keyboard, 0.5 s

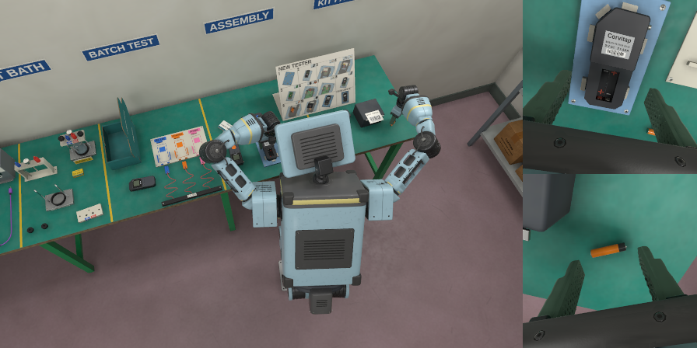R 682 1684 1191, 0 100 0, 67 0 74, 59. L 18 1649 1013, -1 100 3, 95 0 30, 80. Base. Camera 1733, -1 89 46, 100 1 0

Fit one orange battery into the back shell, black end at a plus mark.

R> f26 x18
